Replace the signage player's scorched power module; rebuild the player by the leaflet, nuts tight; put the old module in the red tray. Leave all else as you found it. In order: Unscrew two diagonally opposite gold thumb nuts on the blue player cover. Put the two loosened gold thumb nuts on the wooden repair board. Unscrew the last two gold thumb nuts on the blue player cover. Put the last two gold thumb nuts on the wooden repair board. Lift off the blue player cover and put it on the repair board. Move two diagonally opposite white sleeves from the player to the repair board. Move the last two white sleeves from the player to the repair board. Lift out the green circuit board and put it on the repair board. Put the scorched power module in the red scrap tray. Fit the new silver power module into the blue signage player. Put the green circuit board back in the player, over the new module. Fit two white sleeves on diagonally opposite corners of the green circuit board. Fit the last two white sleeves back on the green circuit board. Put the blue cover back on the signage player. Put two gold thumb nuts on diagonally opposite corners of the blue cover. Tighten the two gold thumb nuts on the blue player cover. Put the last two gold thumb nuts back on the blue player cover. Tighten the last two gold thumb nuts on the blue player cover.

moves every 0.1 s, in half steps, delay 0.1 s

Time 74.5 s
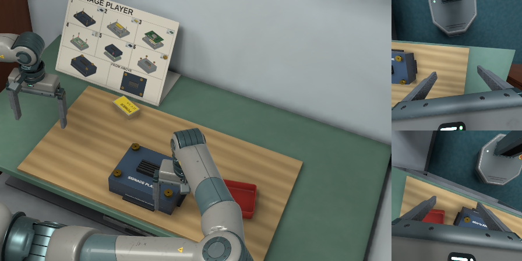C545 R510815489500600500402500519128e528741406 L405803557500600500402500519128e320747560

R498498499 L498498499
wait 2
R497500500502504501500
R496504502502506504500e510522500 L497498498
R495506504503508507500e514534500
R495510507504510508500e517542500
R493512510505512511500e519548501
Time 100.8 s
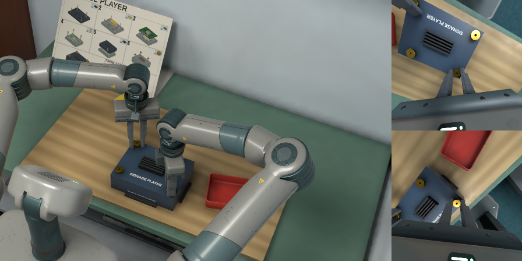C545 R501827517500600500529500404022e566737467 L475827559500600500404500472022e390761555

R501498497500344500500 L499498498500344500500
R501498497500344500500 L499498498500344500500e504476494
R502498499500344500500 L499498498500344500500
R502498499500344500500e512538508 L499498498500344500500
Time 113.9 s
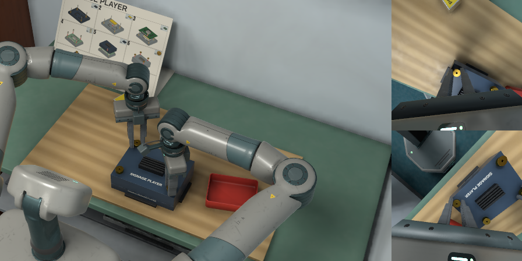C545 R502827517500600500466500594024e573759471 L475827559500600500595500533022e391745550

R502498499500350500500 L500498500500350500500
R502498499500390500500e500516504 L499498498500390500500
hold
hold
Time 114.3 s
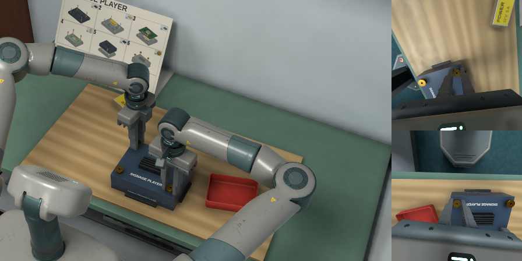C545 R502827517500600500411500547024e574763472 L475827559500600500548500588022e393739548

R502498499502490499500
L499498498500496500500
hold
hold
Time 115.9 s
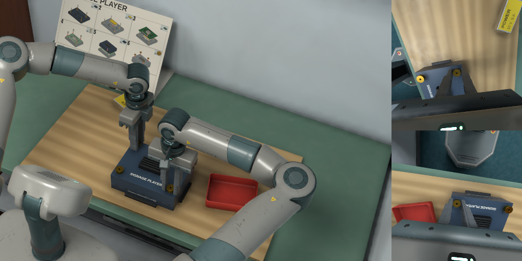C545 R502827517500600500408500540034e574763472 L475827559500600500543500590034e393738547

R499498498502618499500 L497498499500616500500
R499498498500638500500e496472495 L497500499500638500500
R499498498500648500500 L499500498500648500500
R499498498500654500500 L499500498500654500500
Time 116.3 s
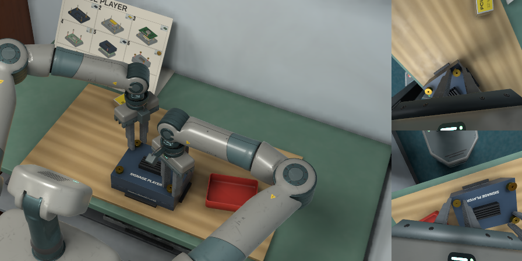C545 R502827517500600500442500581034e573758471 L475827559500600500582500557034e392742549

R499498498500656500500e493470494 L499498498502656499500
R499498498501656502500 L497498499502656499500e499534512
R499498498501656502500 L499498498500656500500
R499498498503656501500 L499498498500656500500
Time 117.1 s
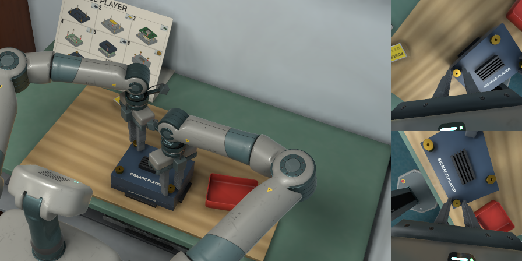C545 R502827517500600500588500548034e571748469 L475827559500600500546500411034e390753553

R499498498502656499500 L499498498500656500500
R499496498500656500500 L499498498500656500500
R499498498500656500500e482460493 L497500499500656500500
R500498500500656500500 L499498498500656500500e502526505
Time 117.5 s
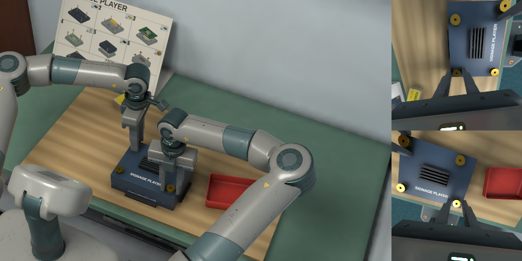C545 R502827517500600500594500465034e569742468 L475827559500600500463500407034e390757554

R499498498500658500500 L499498498500656500500
R499496498502658499500e471448493 L499498498500656500500
R499498498500656500500e466442491 L499498498500656500500
R499498498500622500500 L499498498500622500500
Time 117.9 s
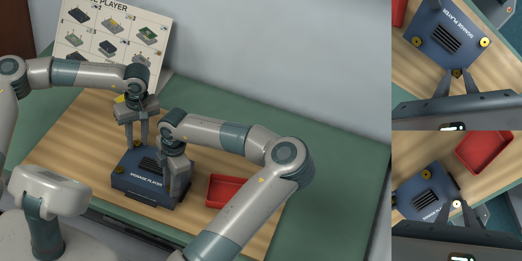C545 R502827517500600500535500406034e566734466 L475827559500600500406500466034e390761555

R499498498500576500500 L499498498500576500500
hold
R499498498
hold
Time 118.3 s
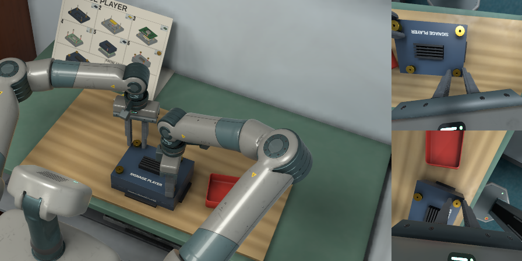C545 R502827517500600500483500401034e562728465 L475827559500600500402500519034e390763556

hold
R499498498500498500479 L499498498500500500479
R499498498500490500500 L499498498500490500500
R500498500500452500500 L499498498500452500500e504490498
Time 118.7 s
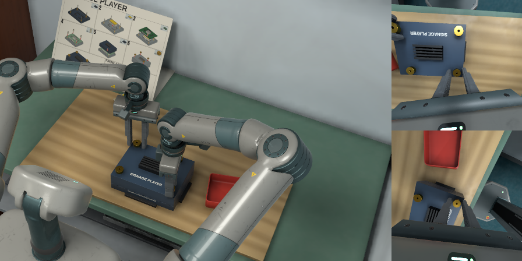C545 R502827517500600500481500402023e561728465 L475827559500600500402500520026e390763556

R500498500500408500500 L499498498500408500500
R500498500500372500500 L499498498500372500500
R500498500500354500500 L499498498500354500500
R500498500500348500500e524550509 L499498498500348500500e505480496
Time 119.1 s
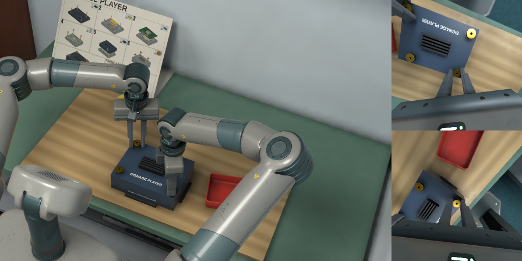C545 R502827517500600500520500402022e564732466 L475827559500600500402500482024e390761555

R500498500500346500500 L499498498500346500500
R500498500500344500500 L499498498500344500500
R500498500500344500500e519544509 L499498498500344500500
R500498500500344500500 L499498498500344500500
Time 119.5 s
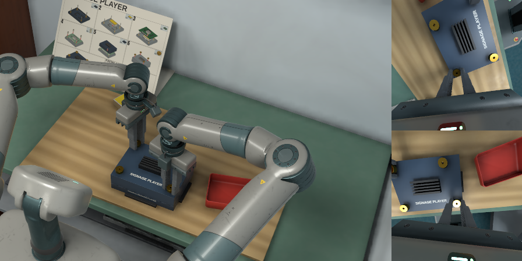C545 R502827517500600500586500449022e567739467 L475827559500600500447500415024e390758554

R500498500500344500500 L499498498500344500500e506474493
R500498500500344500500 L499498498500342500500
R500498500500344500500e512540508 L499498498500342500500
R500498500500344500500 L499498498500342500500
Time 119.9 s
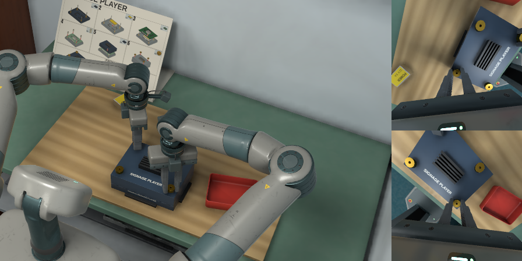C545 R502827517500600500595500531022e570745468 L475827559500600500530500404024e390754553

R500498500500342500500 L499498498500344500500e507470490
R500498500500342500500 L499498498500344500500
R500498500500344500500e506534508 L499498498500344500500
R500498500500344500500 L499498498500344500500
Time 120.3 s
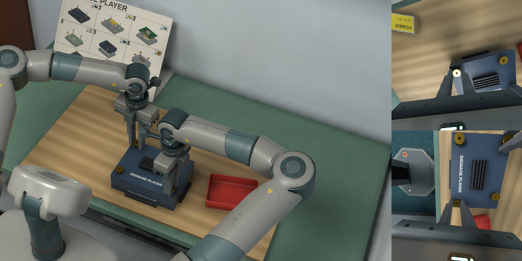C545 R502827517500600500538500592022e572751469 L475827559500600500592500460024e390749552

R500498500500344500500 L499498498500344500500
R502498499499344498500e504532509 L499498498500344500500e511464486
R502498499499344498500 L499498498500344500500
R502498499499352498500 L499498498500350500500
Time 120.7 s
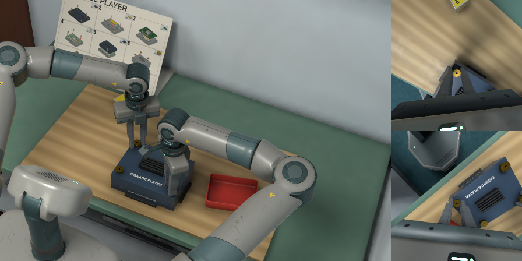C545 R502827517500600500456500590022e573757470 L475827559500600500591500542024e391744550

R502498499499390498500 L499498498500390500500
L499498498500436500500
hold
R500498500500490500500
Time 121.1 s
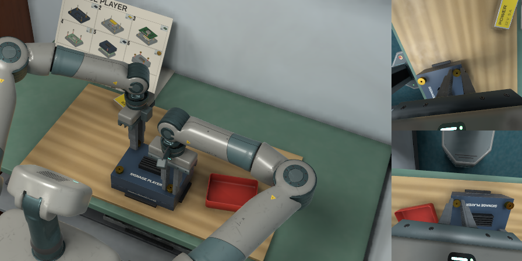C545 R502827517500600500410500544022e573760471 L475827559500600500546500589024e393739548

hold
hold
hold
R499498498500500500500
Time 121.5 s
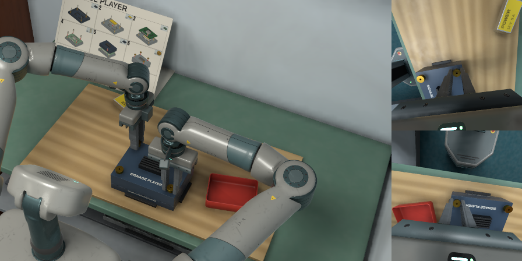C545 R502827517500600500408500540022e574761471 L475827559500600500542500591024e393739548

hold
hold
hold
R499498498500500500500
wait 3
R499498498500508500512 L499498498500506500510
R499498498499546498500e497476497 L499498498500544500500
R499498498499588498500 L499498498500586500500
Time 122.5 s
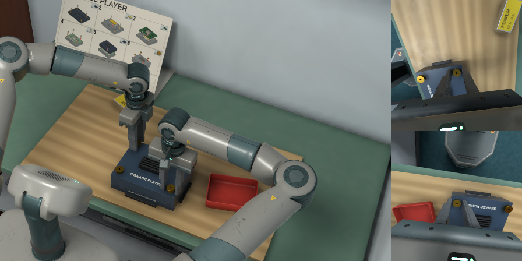C545 R502827517500600500409500541034e574761471 L475827559500600500544500590034e393739548

R500498500501622497500 L497500499500622500500
R500498500502640499500e495470493 L497500499500640500500
R500498500502650499500 L497498499500650500500
R499498498501654502500 L499498498500654500500
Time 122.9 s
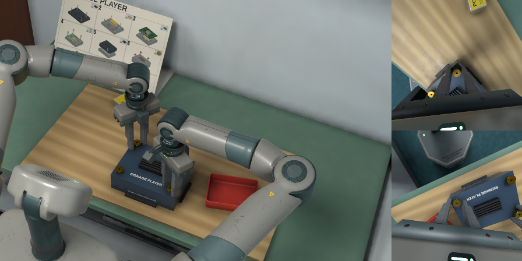C545 R502827517501600500452500588034e572756471 L475827559500600500589500546034e392743550

R499498498501656502500e493470494 L499498498500656500500e497534512
R499498498501656502500 L499498498500656500500
R499498498500656500500 L499498498500656500500
R498498496500656500500e490464493 L499498498500656500500
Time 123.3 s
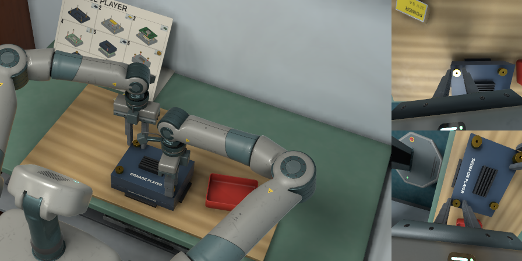C545 R502827517500600500534500594034e572751469 L475827559499600500593501464034e391749552

R499498498500656500500 L499498498499656498500
R499498498502656499500 L499500498499656498500
R499498498502656499500 L499498498500656500500e499526507
R499498498502656499500 L499498498500656500500
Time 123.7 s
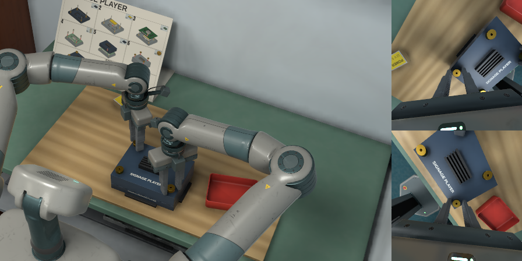C545 R502827517500600500593500536034e570745468 L475827559500600500534500406034e390754553

R499498498500658500500e482460495 L499498498500656500500
R499498498500656500500 L499500498500656500500
R497496499500656500500 L499500498500656500500
R499498498500656500500e477456493 L497498499500656500500
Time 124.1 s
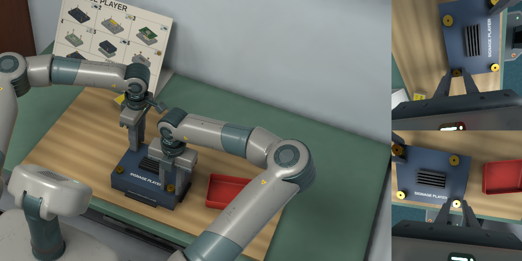C545 R502827517500600500589500454034e567739467 L475827559500600500452500412034e390757554

R499498498502656499500 L499498498500656500500
R499498498502658499500 L499498498500656500500e506520504
R499498498502654499500 L499498498500654500500
R499498498500618500500 L499498498500618500500
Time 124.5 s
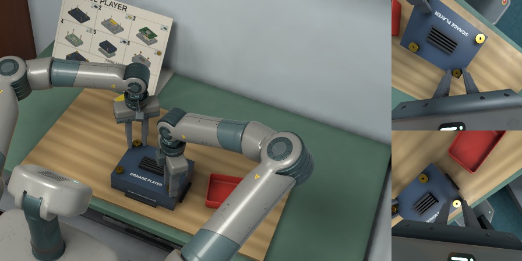C545 R502827517500600500523500403034e564731466 L475827559500600500402500479034e390761555

R500498500500572500500 L499498498500572500500
hold
R499498498
hold
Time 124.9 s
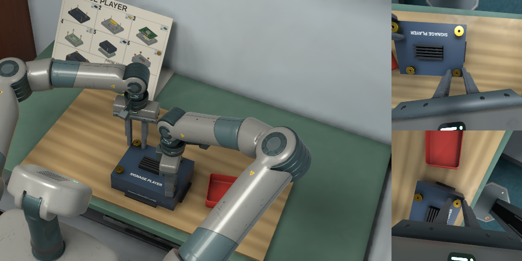C545 R502827517500600500482500402034e561727465 L475827559500600500402500520034e390763556

hold
R499498498500498500479 L499498498500500500480
R499498498500490500500 L499498498500490500500
R501498497500452500500 L499498498500452500500
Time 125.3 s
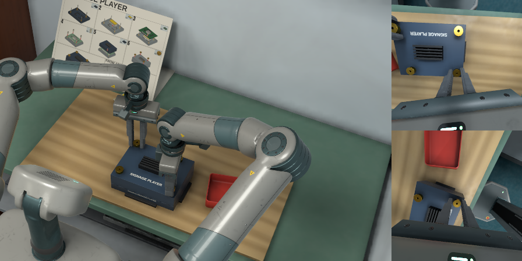C545 R502827517500600500482500402023e561726465 L475827559500600500402500520024e390763556

R501498497500408500500 L499498498500406500500
R501498497500372500500e527544508 L499498498500372500500e505482496
R501498497500354500500 L499498498500354500500
R501498497500348500500 L499498498500348500500
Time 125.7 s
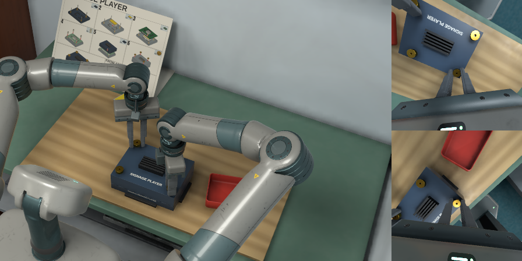C545 R502827517500600500530500405023e563730465 L475827559500600500404500472024e390762555

R501498497500344500500e523550512 L499498498500346500500
R501498497500344500500 L499498498500344500500
R501498497500344500500 L499498498500344500500
R501498497500344500500e517544510 L499498498500344500500e506476493
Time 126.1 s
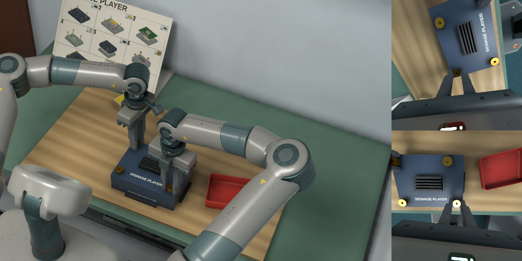C545 R502827517500600500591500459023e567737467 L475827559500600500457500410024e390758555

R501498497500344500500 L499498498500344500500
R501498497500344500500 L499498498500342500500
R501498497499344498500e511540510 L499498498500342500500
R501498497499344498500 L499498498500344500500
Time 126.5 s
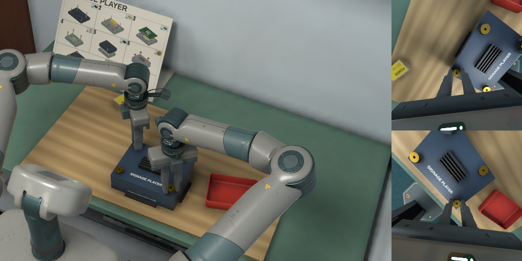C545 R502827517500600500591500542023e570744468 L475827559500600500540500408024e390754554

R501498497499344498500 L499498498500344500500e509470490
R502498499500344500500e508534508 L499498498500344500500
R502498499500344500500 L499498498500344500500
R502498499500342500500 L499498498500344500500
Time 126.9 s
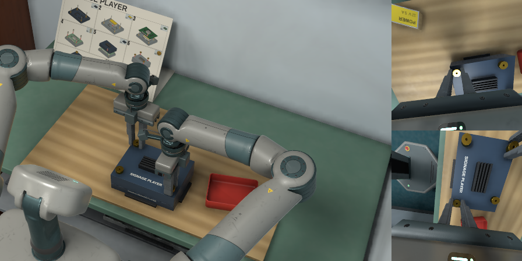C545 R502827517500600500529500596023e572750469 L475827559500600500595500470024e390749552

R502498499499342498500 L499498498500344500500
R502498499499344498500e504532509 L499498498500342500500
R502498499499344498500 L499498498500342500500
R502498499500352500500 L499498498500350500500e513466485
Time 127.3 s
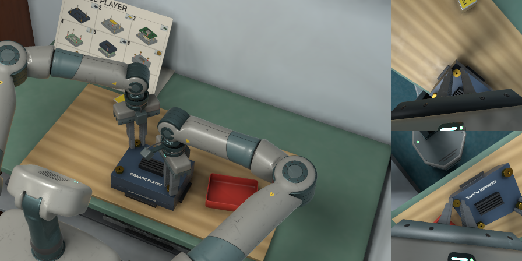C545 R502827517500600500446500584023e573756470 L475827559500600500585500552024e391744550

R502498499500390500500 L499498498500390500500
hold
hold
hold
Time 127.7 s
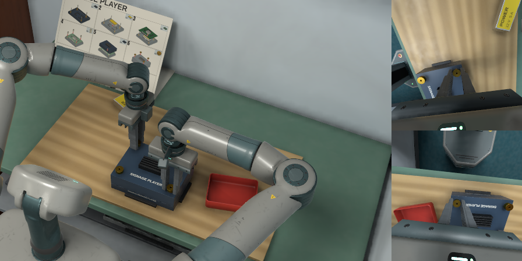C545 R502827517500600500409500542023e573759471 L475827559500600500544500590024e392740548

hold
hold
R499498498500500500500
hold
hold
hold
R499498498500500500500
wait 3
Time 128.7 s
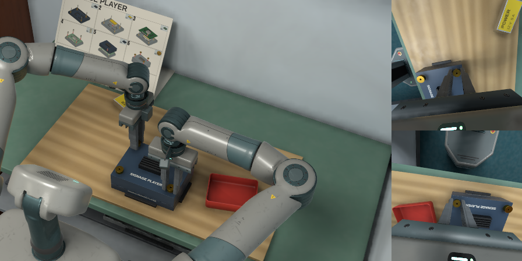C545 R502827517500600500408500540023e573759471 L475827559500600500542500591024e392739548

R499498498500508500511 L499498498500506500510
R502498499502548499500e496476495 L499498498500546500500
R502498499502592499500 L499498498500592500500
R499498498502628499500 L499498498500628500500
